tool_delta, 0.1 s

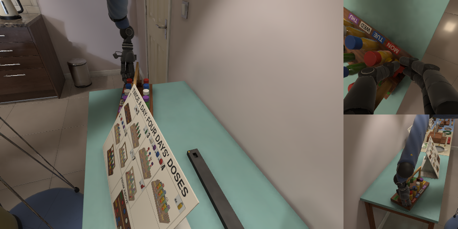R -228 480 901, 1 94 -33, -59 27 76, 2, tips 0 -14 175, 15 5 174, -15 16 177. Camera 543, 4 62 78, 100 -6 0

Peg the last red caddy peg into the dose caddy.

R498499501500500500498t500507497i500501500m500486494
